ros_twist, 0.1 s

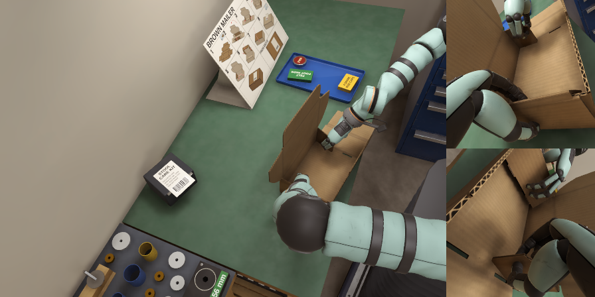R 442 -114 34, 34 -6 -94, 32 95 6, 0, tips 12 27 91, 17 39 89, 6 41 54. L 429 82 37, -4 -9 -100, -50 86 -5, 38, tips 13 -18 104, 18 -61 105, 3 -76 105. Base. Camera 247 565 996, 41 -43 -81, -83 -54 -13

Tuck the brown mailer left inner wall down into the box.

right_twist: {linear: {x: 0.000, y: 0.000, z: 0.000}, angular: {x: 0.00, y: 0.00, z: 0.00}}
right_gripper: {position: 0.000}
right_thumb: {thumb_x: 0.000, thumb_y: 0.000, thumb_z: 0.000}
right_index: {index_x: 0.000, index_y: 0.000, index_z: 0.000}
right_middle: {middle_x: 0.000, middle_y: 0.000, middle_z: 0.000}
left_twist: {linear: {x: 0.003, y: 0.001, z: -0.015}, angular: {x: 0.12, y: -0.38, z: -0.62}}
left_gripper: {position: 0.000}
left_thumb: {thumb_x: -0.002, thumb_y: -0.018, thumb_z: -0.004}
left_index: {index_x: -0.002, index_y: 0.034, index_z: -0.011}
left_middle: {middle_x: 0.000, middle_y: 0.029, middle_z: -0.001}
cmd_vel: {linear: {x: 0.000, y: 0.000}, angular: {z: 0.00}}
